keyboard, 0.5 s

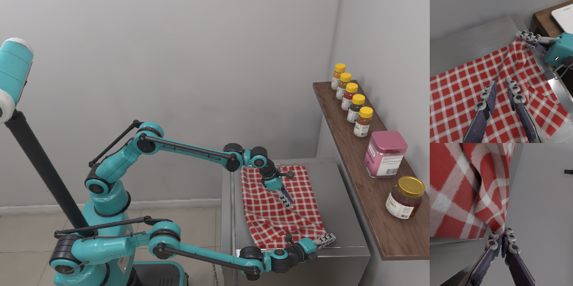R 349 1129 690, 85 24 46, 23 -97 9, 0. L 208 1058 825, 46 87 -18, -22 -9 -97, 22. Camera 2005, -6 65 76, 100 9 0

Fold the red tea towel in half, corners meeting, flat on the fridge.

R> d2 r3 s6 z11
